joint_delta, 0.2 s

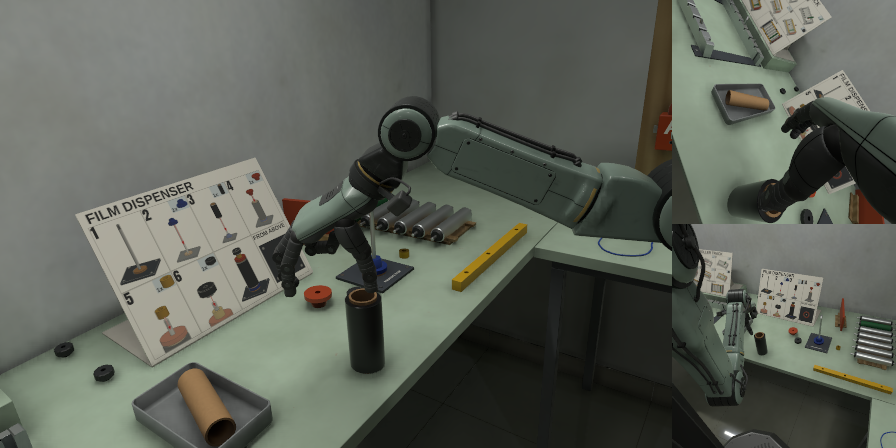R joints -72 -1 114 -2 -75 -10, 227 464 179, 14 -2 -99, 18 98 1, 102, tips 19 -5 149, 31 116 150, 8 117 150, -13 48 80. Torso joints 801. Camera -444 449 538, 93 0 -37, -3 -100 -8

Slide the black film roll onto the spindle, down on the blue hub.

R580473524587483461499t500500500i500499500m500500500r500500500
